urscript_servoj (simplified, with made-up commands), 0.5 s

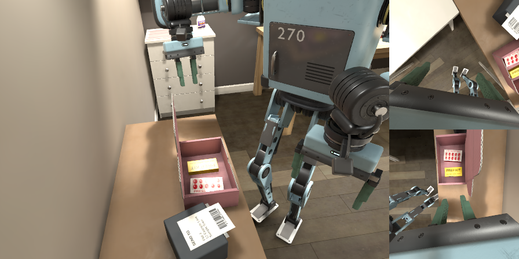R joints 93 53 -74 114 89 -84 0, 443 -204 271, 14 24 -96, 87 -49 0, 30. L joints 87 41 -77 90 79 -93 47, 511 243 186, 0 0 -100, 0 -100 0, 110. Torso joints 501. Base. Camera 903 280 579, -56 -58 -60, -68 73 -6
right: servoj([1.6176, 0.9263, -1.2946, 1.9979, 1.5463, -1.4662, -0.0014])
right: rq_move(186)
left: servoj([1.5197, 0.7231, -1.3491, 1.5723, 1.3822, -1.6227, 0.8245])
left: rq_move(0)
set_torso([0.501])
set_base([0.000, 0.000, 0.0000])

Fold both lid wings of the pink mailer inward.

right: servoj([1.6185, 0.9245, -1.2947, 1.9984, 1.5459, -1.4677, 0.0016])
left: servoj([1.5188, 0.7251, -1.3487, 1.5720, 1.3828, -1.6216, 0.8224])
set_base([0.019, 0.048, -0.1183])
